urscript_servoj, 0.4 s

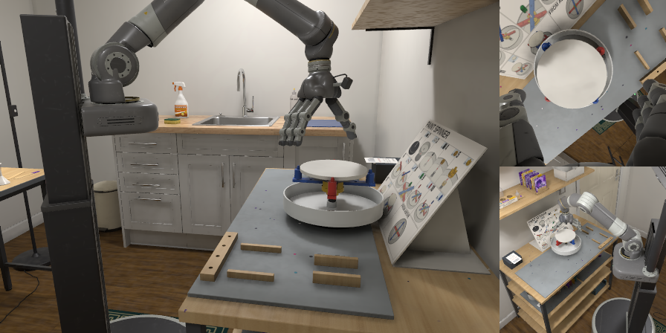R joints -7 44 -51 97 18 59 99, 563 -326 231, -1 -15 -99, -98 -19 3, 152, tips 0 -111 164, 30 109 166, 0 109 166, -30 108 166. Torso joints 894. Base. Camera 33 -1181 416, 34 91 -25, 93 -36 -2
servoj([-0.1277, 0.7745, -0.8874, 1.6976, 0.3067, 1.0340, 1.7263])
rq_move(0)
set_thumb([0.000, -0.111, 0.164])
set_index([0.030, 0.109, 0.166])
set_middle([0.000, 0.109, 0.166])
set_ring([-0.030, 0.108, 0.166])
set_torso([0.894])
set_base([0.000, 0.000, 0.0000])

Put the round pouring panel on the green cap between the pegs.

servoj([-0.3847, 0.6345, -1.0662, 1.9194, 0.2716, 0.8277, 1.8623])
